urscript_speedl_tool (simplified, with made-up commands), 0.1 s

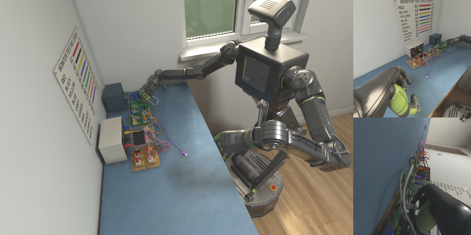R -325 854 1231, -85 49 -20, 20 -6 -98, 4, tips 15 33 107, 18 59 110, 7 45 62, -10 43 56, -22 42 51. L 146 610 553, 6 87 49, 99 0 -14, 15, tips 17 -26 106, 17 -68 108, 7 -44 74, -10 -40 66, -22 -39 60. Base. Camera 898, -6 65 76, 100 9 0

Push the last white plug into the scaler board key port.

right: speedl(in_tool([0.012, 0.002, 0.007, -0.03, 0.00, 0.06]), a=5)
right: rq_move(255)
right: set_thumb([0.000, 0.000, 0.000])
right: set_index([0.000, 0.000, 0.000])
right: set_middle([0.000, 0.000, 0.000])
right: set_ring([0.000, 0.000, 0.000])
right: set_little([0.000, 0.000, 0.000])
left: speedl(in_tool([0.000, 0.000, 0.000, 0.00, 0.00, 0.00]), a=5)
left: rq_move(213)
left: set_thumb([0.000, 0.000, 0.000])
left: set_index([0.000, 0.000, 0.000])
left: set_middle([0.000, 0.000, 0.000])
left: set_ring([0.000, 0.000, 0.000])
left: set_little([0.000, 0.000, 0.000])
set_base([0.000, 0.000, 0.00])
